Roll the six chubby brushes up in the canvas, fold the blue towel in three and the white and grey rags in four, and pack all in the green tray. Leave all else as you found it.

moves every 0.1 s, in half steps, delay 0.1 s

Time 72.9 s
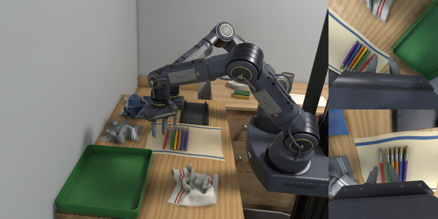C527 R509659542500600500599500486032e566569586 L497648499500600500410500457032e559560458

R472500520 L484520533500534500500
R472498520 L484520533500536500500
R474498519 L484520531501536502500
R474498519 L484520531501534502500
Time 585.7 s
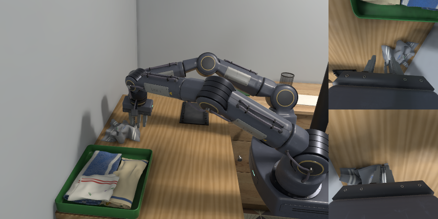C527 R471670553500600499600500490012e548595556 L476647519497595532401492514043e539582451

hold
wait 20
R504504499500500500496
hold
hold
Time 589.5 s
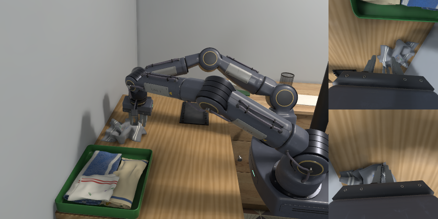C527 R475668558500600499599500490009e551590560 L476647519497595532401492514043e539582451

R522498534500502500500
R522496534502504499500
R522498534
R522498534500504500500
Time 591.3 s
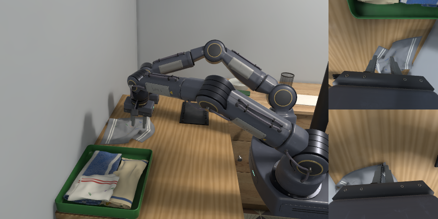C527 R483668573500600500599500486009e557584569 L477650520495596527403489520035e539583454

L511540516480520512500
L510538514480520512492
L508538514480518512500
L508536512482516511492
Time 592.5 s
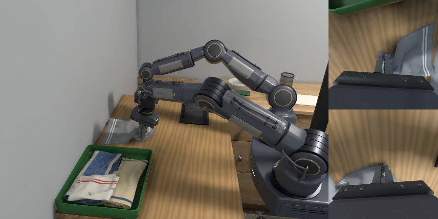C527 R483668573500600500599500486009e557584569 L479668526486599507411484544005e540590468

L501506498
L502502499
hold
hold
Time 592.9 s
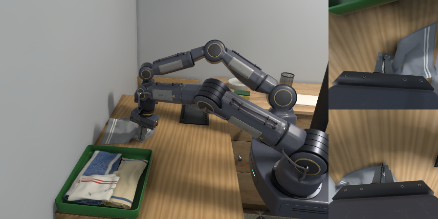C527 R483668573500600500599500486009e557584569 L478670526486599507411484543005e540591468

hold
L505502496
L507502496499498498500
L513502494499496496500
L519502493499494496500
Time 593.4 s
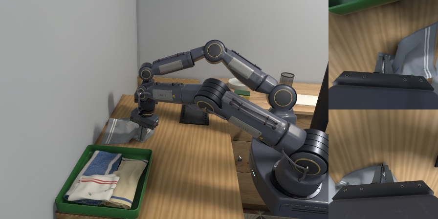C527 R483668573500600500599500486009e557584569 L479670526486599507411485543005e540591468

L525502491499492496500
L526502491496492495500
L526502491496492495500
L526502491498490494500
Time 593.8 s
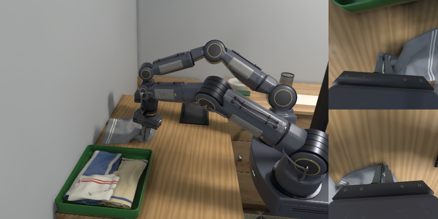C527 R483668573500600500599500486009e557584569 L483670525489599504408488538005e541589467

L528502490498490494500e497496490
L526500491498490492500
L517494493498494492500
L509486495497496490500
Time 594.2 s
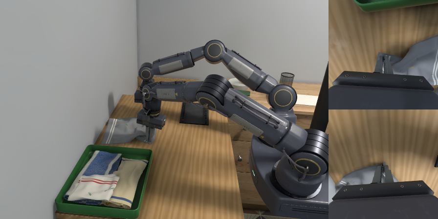C527 R483668573500600500599500486009e557584569 L488670523493600503405493532005e541587465

L501480498497500490500
L499482498498500492500
L499488498498500494500
L502490499
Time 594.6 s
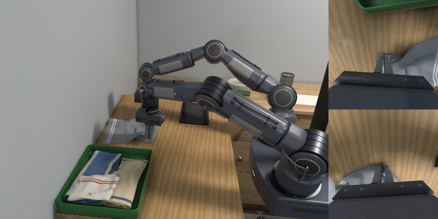C527 R483668573500600500599500486009e557584569 L488667523500600501405500531005e540589467

L502494499
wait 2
L501498498500500500534
L499498498500502500500
L498500499500506500500
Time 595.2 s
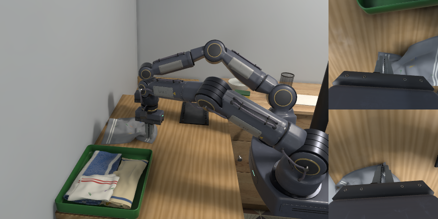C527 R483668573500600500599500486009e557584569 L487666523500600500405500531005e540589467

L496500499500508500500
L494500500500510500500
L494502502500510500500
L496506501500508500500
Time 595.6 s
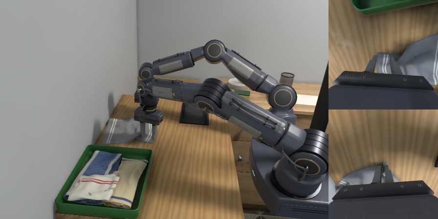C527 R483668573500600500599500486009e557584569 L486666524500600500407500537039e540592469

L500510500
L501510498
L501510498
L501510498
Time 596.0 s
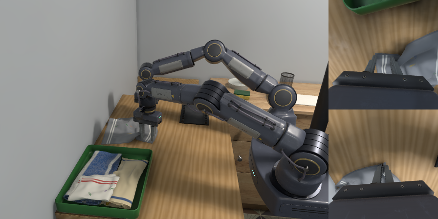C527 R483668573500600500599500486009e557584569 L486668524501600500408501540039e540593469

L501508498
L501504498
L501502498
hold
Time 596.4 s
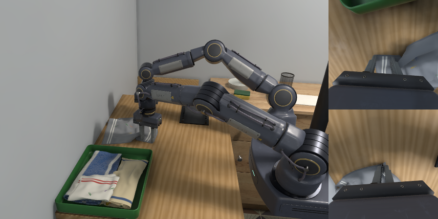C527 R483668573500600500599500486009e557584569 L485670524501600500408501540039e539594469

hold
L503502497500500500497
hold
hold
L501502498500500500497
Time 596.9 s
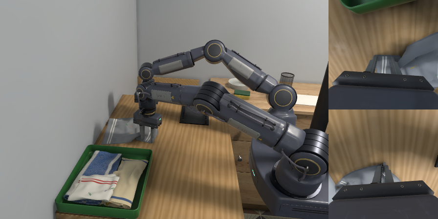C527 R483668573500600500599500486009e557584569 L485670524500600500408500540036e539594469

hold
L503502497500500500497
hold
L503502497500500500497
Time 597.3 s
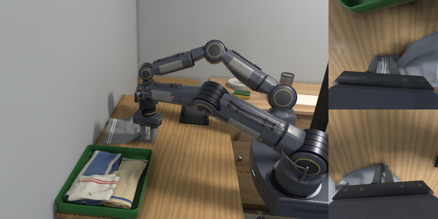C527 R483668573500600500599500486009e557584569 L485670524500600500408500540030e539594469

hold
L504502499500500500497
hold
L504502499500500500497
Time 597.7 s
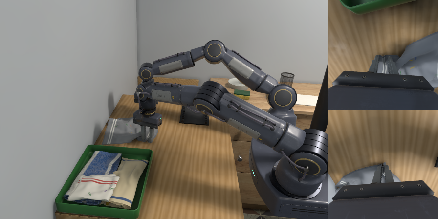C527 R483668573500600500599500486009e557584569 L485670524500600500408500539025e539594469

hold
L503502497500500500497
hold
L503502497499500498497
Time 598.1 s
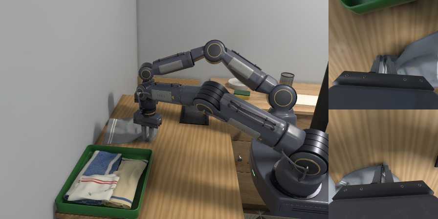C527 R483668573500600500599500486009e557584569 L485670524500600500408500539019e539594469

hold
L504502499500500500497
hold
L503502497500500500497
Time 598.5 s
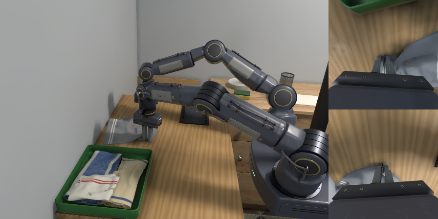C527 R483668573500600500599500486009e557584569 L485670524500600500408500539013e539594469

hold
L503502497500500500497
hold
L503502497500500500497
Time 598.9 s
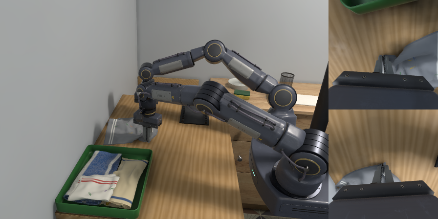C527 R483668573500600500599500486009e557584569 L485670524500600500408500539006e539594469

hold
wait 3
L502502499499500498508
hold
hold
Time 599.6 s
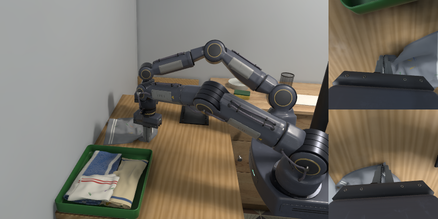C527 R483668573500600500599500486009e557584569 L485670524500600500408500539003e539594470

hold
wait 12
R503494497 L503496497501500502492
R506490498501500502500 L505488496501498502500
R512482497 L507474494501496502500
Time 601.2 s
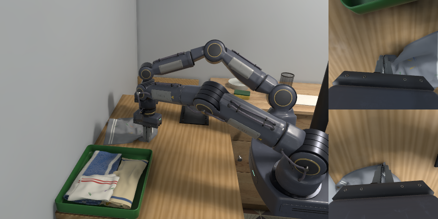C527 R483667573500600500599500486009e558583569 L485669524500600500408500539003e540593469

R515474496501500504500 L506460492503494503500
R519466495 L508450490504494505500
R521462494501500504500 L509446489501492504500
R523460494500500506500 L511442487501492504500
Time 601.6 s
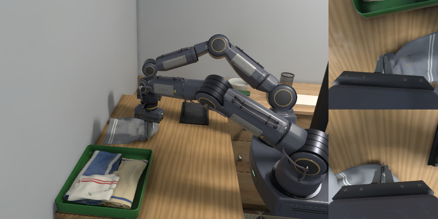C527 R486662572498600500599502486009e561578570 L486662523497600501406497535003e541587466

R525456491500500506500 L512442484501492504500
R527448486502502506500 L513438480502490506500
R530442481502500506500 L517436477502490508500
R532438481502500506500 L518434474502490508500
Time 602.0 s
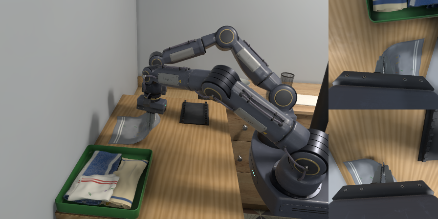C527 R491652570493600501599507485009e568570570 L489649519494600502404493529003e544578462

R534438478500500506500 L520438474502490506500
R533438477500500506500 L520440474501492504500
R535438478502500506500 L522440473502492506500
R537440475501500504500 L526442472501492504500
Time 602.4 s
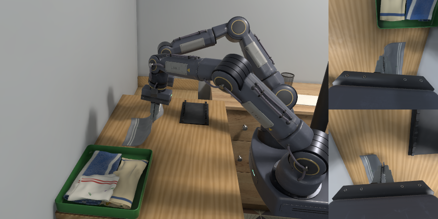C527 R498638566488599502598513486009e581558569 L493635514488599503403488522003e551565454

R541442474 L531442471501492502500
R543446474499500498500 L536446472500494500500
R545448473 L540448472499496498500
R548450472499500496500 L544448471499496496500
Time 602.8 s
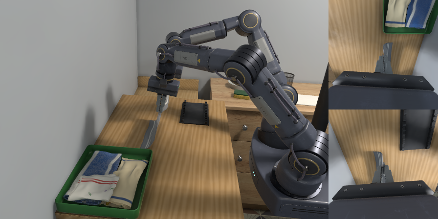C527 R505628561487599501598513486009e588553567 L499625509487599502402487518003e556559449

R549450474499500496500 L546450471499496496500
R549452474499500496500 L548454472499496496500
R553454473501500496500 L550456472499496496500
R557462474500500494500 L555462473498498494500
